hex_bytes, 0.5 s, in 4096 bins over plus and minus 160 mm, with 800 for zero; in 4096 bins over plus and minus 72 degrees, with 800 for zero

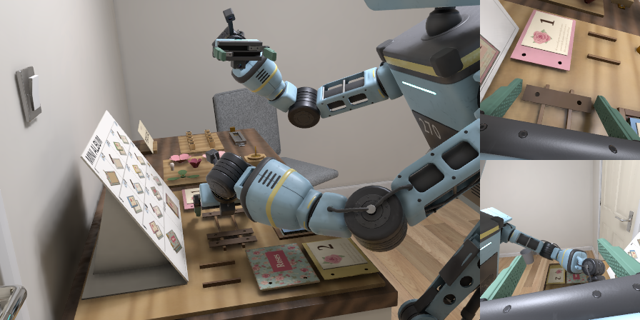R 12 100 1152, 23 9 -97, -97 -9 -24, 110. L -73 451 1087, -13 65 74, 99 1 16, 110. Base. Camera 482, -2 29 96, 100 7 0

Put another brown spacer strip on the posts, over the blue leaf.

800800800800800800000800800800800800800253800800800
